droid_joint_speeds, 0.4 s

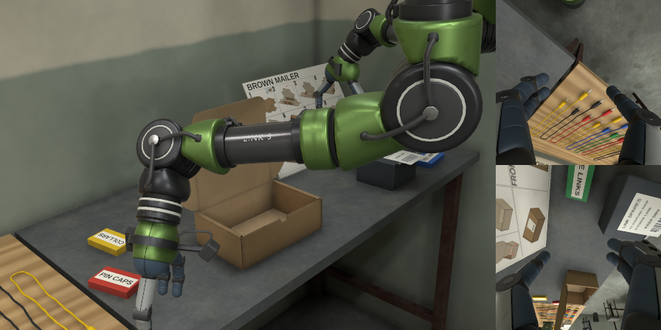R joints 29 9 81 36 -68 135, 519 -376 171, -4 20 -98, -98 -22 -1, 85, tips 0 -52 145, 12 50 147, -12 50 146. L joints 22 -11 92 -38 -84 -75, 345 397 104, 12 1 -99, -51 86 -5, 85, tips 0 52 145, 12 -51 147, -12 -51 147. Torso joints 827. Base. Camera -176 765 575, 62 -69 -38, -76 -65 -5

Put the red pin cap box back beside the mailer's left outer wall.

[0.03, -0.02, 0.04, 0.02, -0.02, -0.02, 0.32, 0.000, 0.000, 0.000, 0.000, 0.000, 0.000, 0.000, 0.000, 0.000, 0.00, -0.04, 0.05, 0.00, 0.00, 0.00, 0.32, 0.000, 0.000, 0.000, 0.000, 0.000, 0.000, 0.000, 0.000, 0.000, 0.000, 0.212, 0.072, -0.482]
